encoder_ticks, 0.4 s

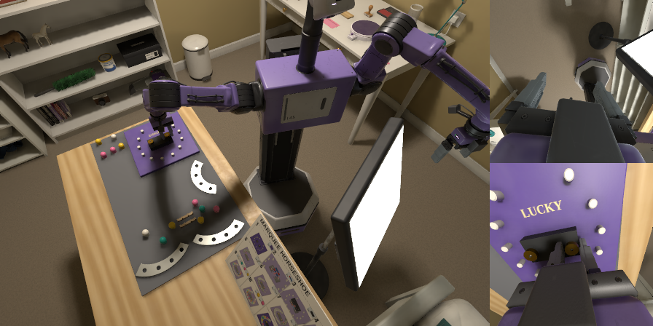R joints 146 51 -103 116 85 -55 15, -80 -588 62, 0 0 -100, -28 96 0, 32. L joints 160 -16 -37 105 50 -82 -19, 438 391 307, 0 0 -100, 0 -100 0, 94. Torso joints 737. Base. Camera 834 -356 1060, -56 8 -83, 19 98 -3
3706,2625,876,3373,3017,1420,2216,32,3865,1869,1631,3245,2612,1119,1835,94,737,0,0,2048

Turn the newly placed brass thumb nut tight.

3731,2622,864,3371,2997,1433,1544,32,3864,1869,1631,3246,2612,1121,1834,94,738,0,0,2048
